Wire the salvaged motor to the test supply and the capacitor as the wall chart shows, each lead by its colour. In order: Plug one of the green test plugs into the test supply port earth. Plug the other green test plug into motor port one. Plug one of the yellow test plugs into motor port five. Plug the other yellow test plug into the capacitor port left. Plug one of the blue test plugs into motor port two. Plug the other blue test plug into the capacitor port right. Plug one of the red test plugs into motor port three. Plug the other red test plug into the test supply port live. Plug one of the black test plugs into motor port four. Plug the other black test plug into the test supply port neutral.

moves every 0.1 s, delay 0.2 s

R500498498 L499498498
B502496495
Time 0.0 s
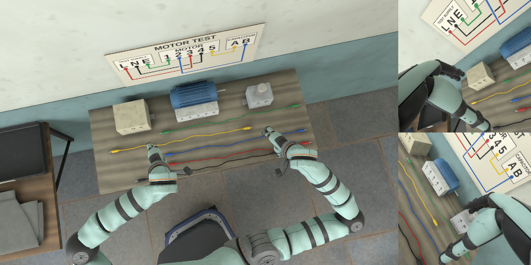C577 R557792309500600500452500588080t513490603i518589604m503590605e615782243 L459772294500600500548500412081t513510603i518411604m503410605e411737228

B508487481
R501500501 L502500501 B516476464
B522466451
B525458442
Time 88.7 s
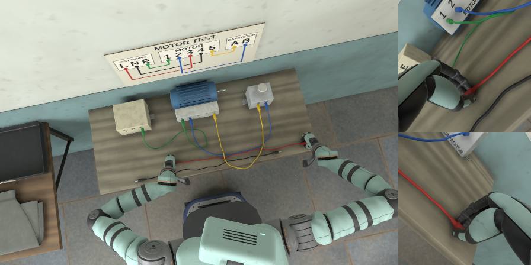C577 R608867323500600500479500598009t513528605i518551606m503549606e646773256 L460867301501600500512500401007t513468603i517448605m503448605e397814241

Rt501514495i499489496m500496498 Li500510496m501505498
R500499497t502518493i499487495m500494497 L499499498t501488496
R499491497 L501492498
R496480498m501494497 L502483499
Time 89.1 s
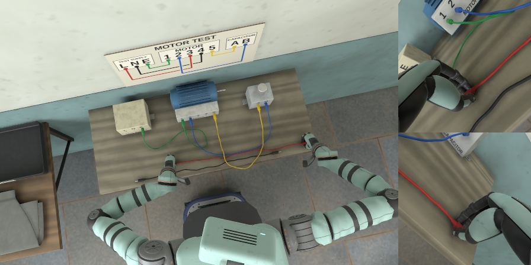C577 R608867322500600500479500598007t513529604i518549606m503549605e646773256 L460867301501600500512500401007t513468603i517449605m504449605e397814241

R490467498 L502476500500502500500
R484460498500499500500 L502473500500506500500
R475464499500493500500 L500474501501511500500
R467473499499486500500 L496477502501514500500
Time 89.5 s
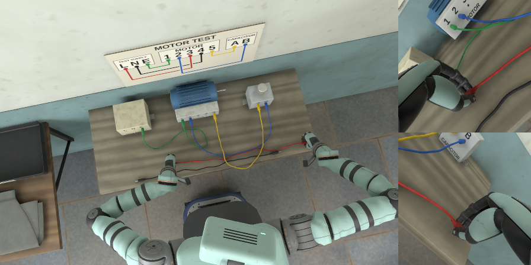C577 R605857322500600500479500598006t513530604i518549606m504548605e645762256 L461859301501600499509499400007t513468603i518449604m504449605e396810243

R463483500499483500500 L492481502500515500500
R460491502500482500500 L489483503499516500500
R459495502500482500500 L485486504499516500500
R458497502500482501500 L482489505500516500500
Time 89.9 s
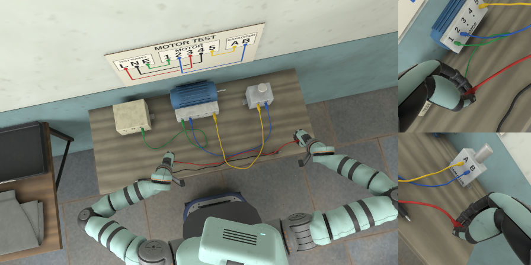C577 R591847322501600500460501591006t513530604i518549606m504548605e644764259 L459850302500600500488500401007t513468603i518450604m504449605e390799242

R458498502500482501500 L481493504500516499500
R458498502500481500500 L480495504500516499500
R459498502500481500500 L480496505501517500500
R459497502500482501500 L480498505501517500500
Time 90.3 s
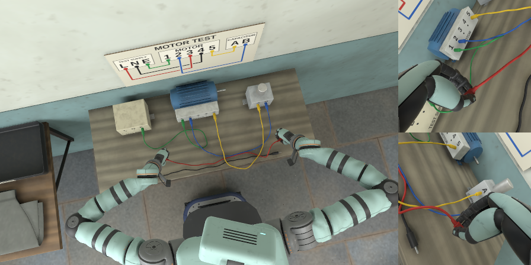C577 R570846324501600500433501574006t513530604i518549605m504548605e641775268 L450847304500600499461499408007t513468603i518450604m504449605e385789237

R458498502500482501500e483518528 L480499504500516500500
R459498502501482500500e479518529 L480498504500516500500
R459497502501482500500 L479497504500516500500
R459497502500482501500 L479497504500516500500
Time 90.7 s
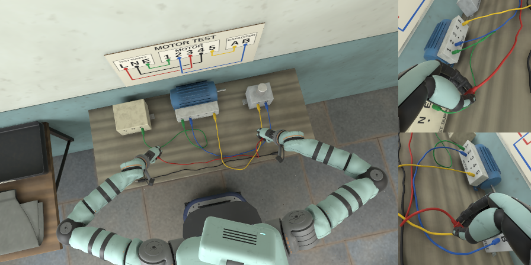C577 R554846325501600500416501555006t513530604i518549605m504548605e634784280 L443846307500600500441500419007t513468603i518450604m504449605e383782234

R459498502500482501500 L480498504500516500500
R459498502500482500500 L481498504501516500500
R459497502500482500500 L481498504501517500500
R459497501500482501500 L481498505500517500500
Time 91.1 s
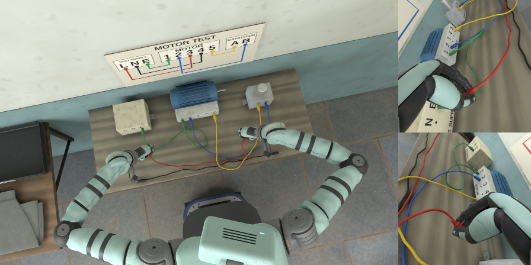C577 R533846327501600500403501526006t513530604i518549605m504548605e621791292 L432846309500600500422500438007t513468603i518450604m504449605e383781233

R459498502501483501500 L481499505500516501500e503504509
R459498502501483500500 L481499505500516501500
R459498502500482500500 L482500505500516500500
R459499503500483501500 L482502506500516500500
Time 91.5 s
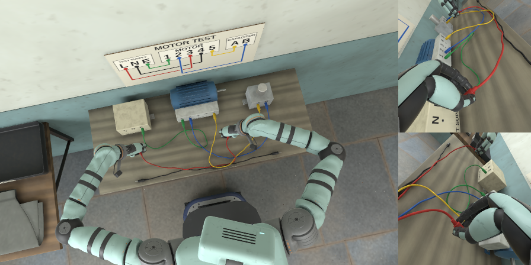C577 R516845328500600500400500502006t513530604i518549605m504548605e604795302 L424846312500600500410500457007t513469603i518450604m504449604e384783237

R458504506501489501500 L481506508500514501500
R460510509501495500500 L482509511500510501500t502487495i500508498m499505498
R473515511 L488513511500505501500
R488518511 L494515510
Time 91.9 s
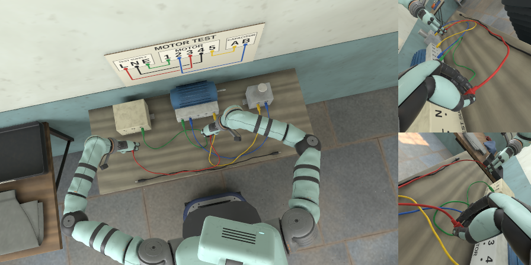C577 R497847331500600500402500481006t513530604i518549605m504548605e583799308 L416848315501600500402501478007t513469603i518450604m504449604e387788244

R498512506 L499508506i499510497m500506498
L502501501
hold
hold
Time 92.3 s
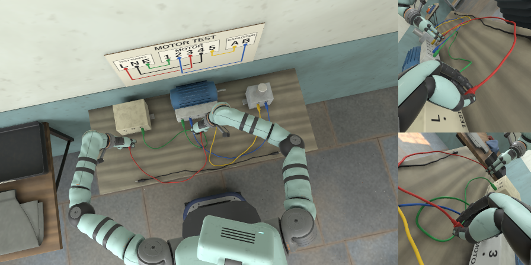C577 R492853335501600500402501480006t513530604i518549605m504548605e578802307 L413854319500600500402500481007t513468603i518449605m503449605e390791247

hold
hold
R502499501 L502498500
hold
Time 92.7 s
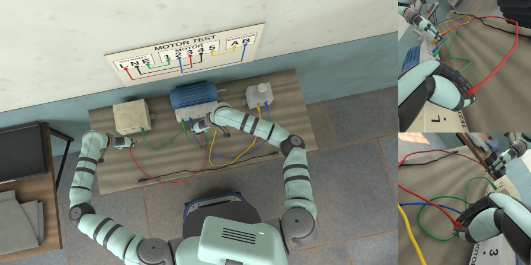C577 R492853334501600501402501481006t513530604i518549605m504548605e578802307 L413854319500600500402500480006t513469603i517449605m503450605e390791247

R502498500
L502498499
hold
hold
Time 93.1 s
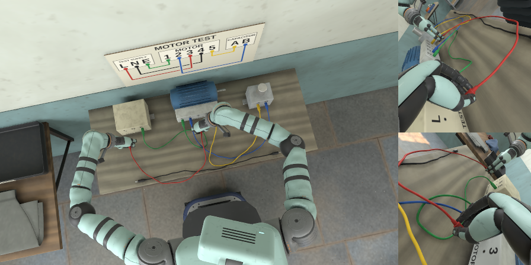C577 R492853335501600501402501481006t513530604i518549605m504548605e578802307 L413853319500600500402500480006t513469603i517449605m503450605e390791247

R500498505500499500500 L499498506499501499500
R499498511500497500500 L497498512498502499500
R499499512500497500500 L497498512497503500500
R499498510500498500500 L497498510
R499497505 L499498505499501500500
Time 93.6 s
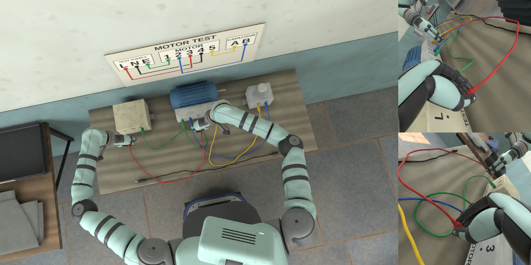C577 R491853338501600500402501478006t513530604i518549605m504548605e574801308 L412853323501600498402501483006t513469603i517449605m503450605e393792253

Lt500486495i500510496m501505498
R502498498
hold
hold
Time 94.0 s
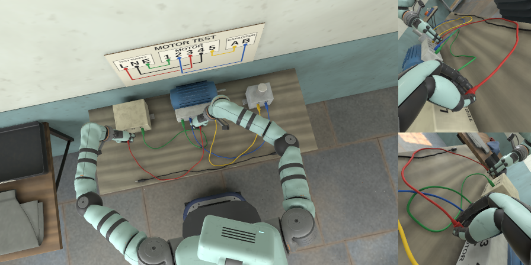C577 R491853341501600500403501477006t513530604i518549605m504548605e573801308 L411853325501600496401501484007t513469604i518450605m503450605e395793256

hold
R500499502 L500497502501499500500
R499499504499499500500 L499497504501498500500
R499499505 L499498505
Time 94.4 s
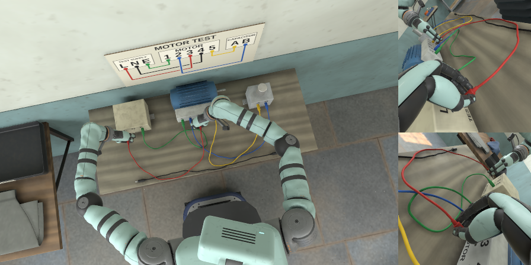C577 R491853341501600500403501477006t513530604i518549605m504548605e572801308 L411853325501600497401501484007t513469604i518450605m503449605e395793256

R500499505 L500498505
R500498505 L501497505500500501500
R500498505 L500498505
R500498505 L500498504
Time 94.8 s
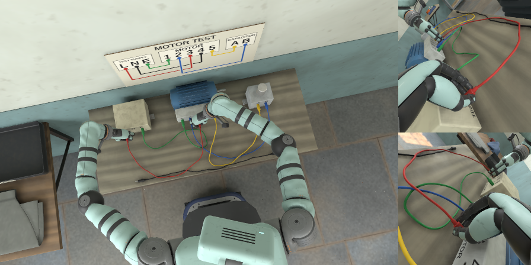C577 R490854344501600499403501476006t513530604i518549605m504548605e569801308 L410853328501600497402500482007t513469604i518450605m503449605e397793258

R501499505 L500498504
R501499505 L500499505
R500499506 L500499506
R500500506 L500499506
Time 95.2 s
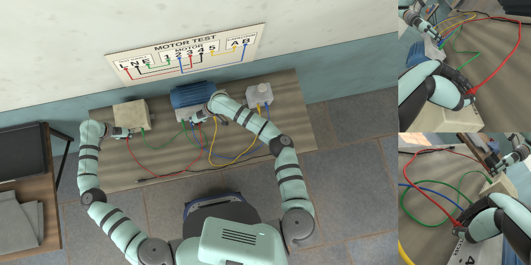C577 R490853345501600499403501476006t514530604i518549606m504548605e567800308 L410853329501600497402500483007t513469604i518450605m503449605e399793261

R501499505t499516494m500495498 L500498505
L500498504
hold
Rt496516494m500494498
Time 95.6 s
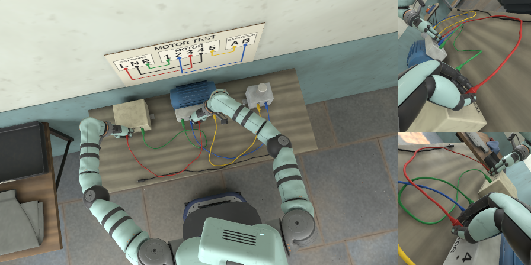C577 R490853347501600499403501476006t516530604i518549605m504548605e565800308 L410853331501600496402500483007t515468604i519449605m504449605e401793263

hold
Rt497512496i500491497m500496498 Lt498490496i499508497m500505498
R501500502t499504499i500497499m500499499 L501498502t499497499i500503499m500502499
R501500501t501500500i500501500m500501500 L501498501t500501500i500499500m500499500
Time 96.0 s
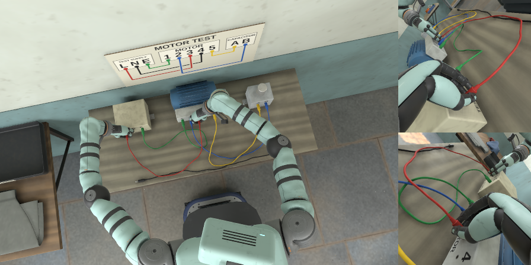C577 R490853347501600499403501476006t516530604i518549606m504548605e565800308 L410853331501600496402500483007t516468604i519449605m504449605e401793263

R501499500t500499500i499501500m500501500 L501498500t500501500i500499500
R501498499t499499500i499502500m500502500 L501498498t500501500i500498500m500498500
R502498495500501501500t499498500i500502500m500503500 L503498495501499500500
R503498491500503501500i500502500 L504498492502499501500t499501500
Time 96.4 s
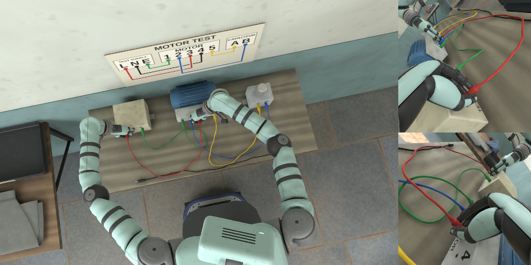C577 R490854347501600499403500476011t516528605i518551606m504550605e566800308 L410853331501600497402500482011t516470604i519447605m503447605e400793262

R503498488501503501500t500498500 L506499488502499501500m500501500
R503499488501503501500t500499500i500502500m500502500 L507499487502499500500i500501500m500501500
R502500492t499500500m500501500 L504499492502499500500
R502499497 L502498497t500501500
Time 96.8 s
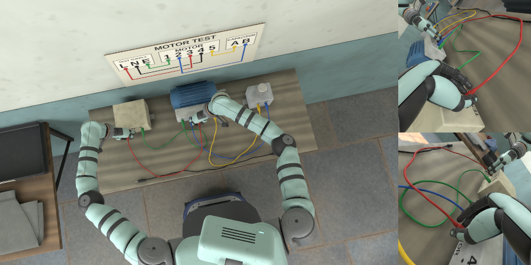C577 R490854343500600500402500480014t516526605i518553606m504552605e572801308 L411854327500600500402499481012t515471604i519447605m503447605e395793256

Lt499502500i499500500m500499500
Rm500502500 Lt498503500
Li499499500
hold
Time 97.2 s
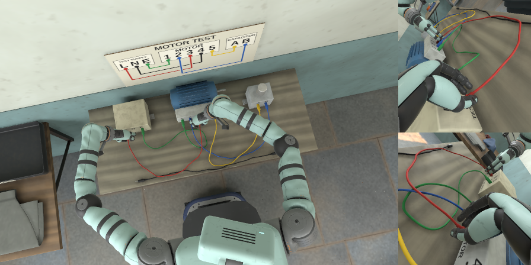C577 R491854343499600500402499481014t515526605i518554606m504552605e572802308 L412854327500600500402500480014t514474604i518447605m503446605e394793254

hold
R501498498 L502498498
Rm500502501
hold
L501498499
